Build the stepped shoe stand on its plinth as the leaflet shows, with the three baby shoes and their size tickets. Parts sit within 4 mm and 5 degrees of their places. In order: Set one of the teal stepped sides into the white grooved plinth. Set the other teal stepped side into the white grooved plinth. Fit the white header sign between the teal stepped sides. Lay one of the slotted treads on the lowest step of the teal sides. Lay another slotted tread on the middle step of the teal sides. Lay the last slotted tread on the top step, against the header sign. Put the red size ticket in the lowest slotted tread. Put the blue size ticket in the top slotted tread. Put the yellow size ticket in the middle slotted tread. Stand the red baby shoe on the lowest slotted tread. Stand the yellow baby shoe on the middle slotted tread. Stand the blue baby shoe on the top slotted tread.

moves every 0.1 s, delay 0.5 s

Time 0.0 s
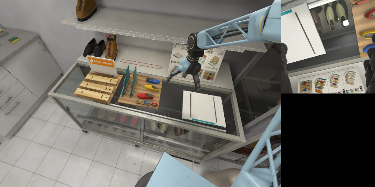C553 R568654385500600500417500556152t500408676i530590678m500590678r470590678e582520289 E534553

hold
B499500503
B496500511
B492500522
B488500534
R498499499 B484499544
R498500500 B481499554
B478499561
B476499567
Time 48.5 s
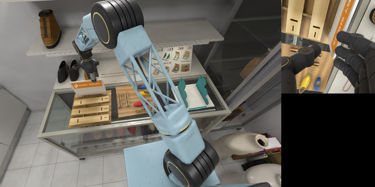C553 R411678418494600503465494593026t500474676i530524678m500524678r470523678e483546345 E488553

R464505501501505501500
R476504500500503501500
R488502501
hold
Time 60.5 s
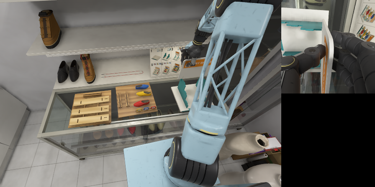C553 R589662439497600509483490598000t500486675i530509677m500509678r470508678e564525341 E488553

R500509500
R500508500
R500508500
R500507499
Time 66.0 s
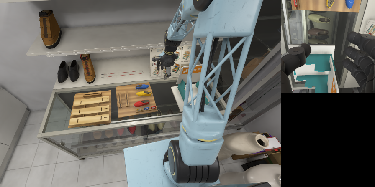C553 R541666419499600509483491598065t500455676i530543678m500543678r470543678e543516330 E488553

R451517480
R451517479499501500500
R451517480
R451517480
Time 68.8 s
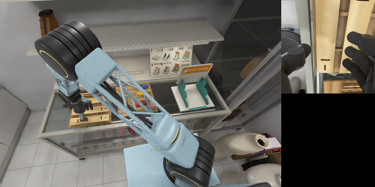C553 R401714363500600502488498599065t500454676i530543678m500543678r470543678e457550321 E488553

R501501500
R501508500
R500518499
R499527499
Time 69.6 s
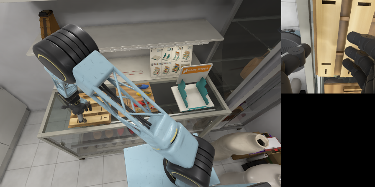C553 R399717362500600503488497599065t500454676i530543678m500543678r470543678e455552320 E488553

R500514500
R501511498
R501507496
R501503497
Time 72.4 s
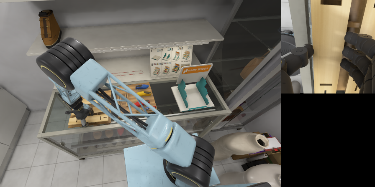C553 R399730360500600503488497599052t500461675i530537678m500537678r470536678e449563323 E488553

hold
hold
R510498502
R522497504
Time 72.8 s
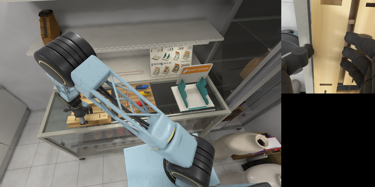C553 R399724361500600503488497599052t500461675i530537678m500537678r470536678e451558321 E488553

R536496506
R546496507
R552496508
R555495509
R556494509
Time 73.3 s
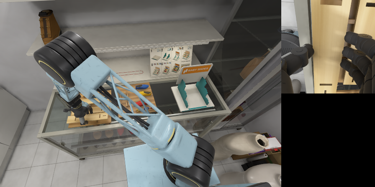C553 R401724361500600503488497599052t500461675i530537678m500537678r470536678e452557321 E488553

R556494508
R556495508500499499500
R556495509
R556495509
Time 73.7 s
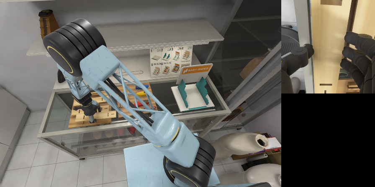C553 R418722363499600503488497599052t500461675i530537678m500537678r470536678e460550326 E488553

R555494509
R556494508
R556494508
R556494509
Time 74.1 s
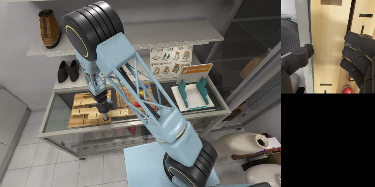C553 R441720367499600503487497599052t500461675i530537678m500537678r470536678e473543332 E488553

R555494509
R555494509500499500500
R556494508
R556494509
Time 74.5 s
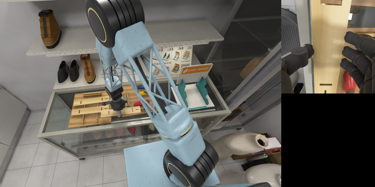C553 R465718370500600503487497599052t500461675i530537678m500537678r470536678e487538339 E488553

R556494509500500499500
R555495508
R555494508
R556494509
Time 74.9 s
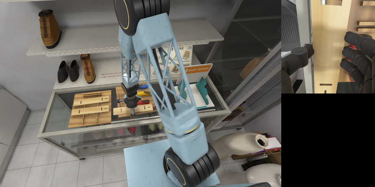C553 R488715373499600503486497599052t500461675i530537678m500537678r470536678e503534345 E488553

R556494509
R556494508500500499500
R555493508500499499500
R555493509
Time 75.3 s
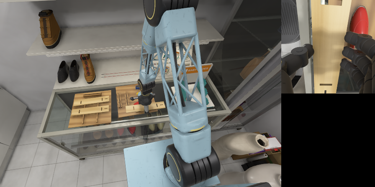C553 R511713377499600503486497599052t500461675i530537678m500537678r470536678e521531349 E488553

R556494509
R556494508
R555494508
R555494509
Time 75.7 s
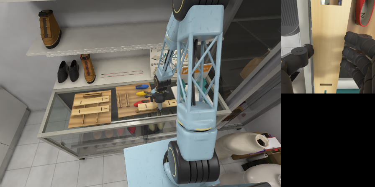C553 R535711380500600503486497599052t500461675i530537678m500537678r470536678e541529349 E488553

R556494509
R556494508500500499500e543503487
R555495508e541504487
R555497508e538507488
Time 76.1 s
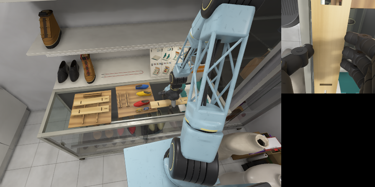C553 R558708383500600503485497599052t500461675i530537678m500537678r470536678e560528347 E488553

R554500508e535510491
R548509508e532515499
R540519508e527520507
R526524508e519522514
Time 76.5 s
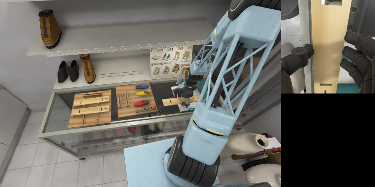C553 R582706387500600502485498599052t500461675i530537678m500537678r470536678e578529341 E488553

R513523508e511519516
R504520508501499499500e504516516
R500517508e500514515
R499509505e499508509
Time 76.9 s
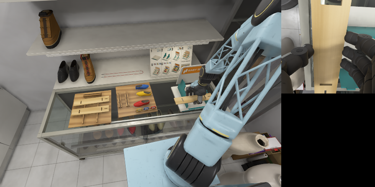C553 R604706390500600503485497599052t500461675i530537678m500537678r470536678e594533338 E488553

Re498502504
hold
hold
R506503503500500501500
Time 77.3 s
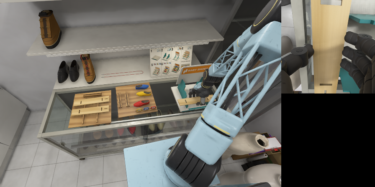C553 R611716393500600503484497599052t500461675i530537678m500537678r470536678e600542343 E488553

R512505506
R515506506
R511506505
R505506503500500500500
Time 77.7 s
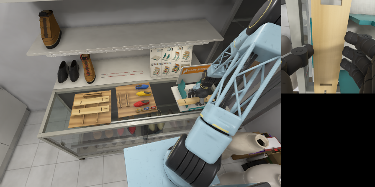C553 R611719395500600503484497599052t500461675i530537678m500537678r470536678e600544346 E488553

R502506501
R501506500500500500500
R500505500
hold
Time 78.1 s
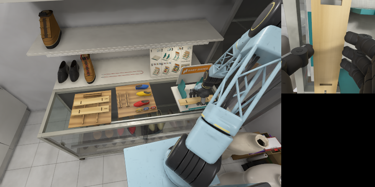C553 R615721396499600503484497599052t500461675i530537678m500537678r470536678e603546346 E488553

R500501500
hold
hold
R500502499
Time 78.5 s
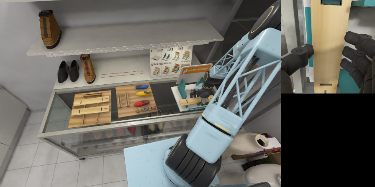C553 R617724397499600503484497599052t500461675i530537678m500537678r470536678e606549347 E488553

R500504499
hold
R500501500t500519495i500489498m500489498r500489498
Rt500507499i500496500m500496500r500496500
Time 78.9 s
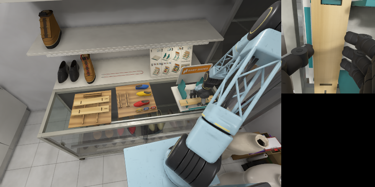C553 R617724397499600503484497599052t500461675i530537678m500537678r470536678e606550347 E488553

Rt500499500i500501500m500501500r500501500
hold
Ri500501500m500501500r500501500
Rt500499500i500501500m500501500r500501500
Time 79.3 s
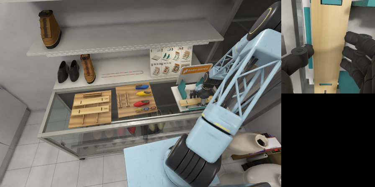C553 R617725397499600503484497599052t500461675i530537678m500537678r470536678e606550348 E488553

Rt500497500i500503500m500503500r500503500
Rt500494500i500506500m500506500r500507500
Rt500494500i500505500m500505500r500505500
Rt500496500i500503500
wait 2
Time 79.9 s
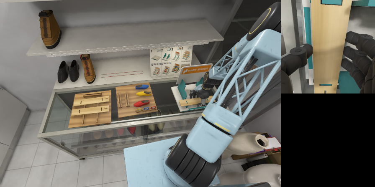C553 R617726397499600503484497599057t500459675i530539678m500539678r470539678e606550348 E488553

R500489500t500500501
R499477500m500499500
R497462499t500501500
R493454498t500501500
R480455498
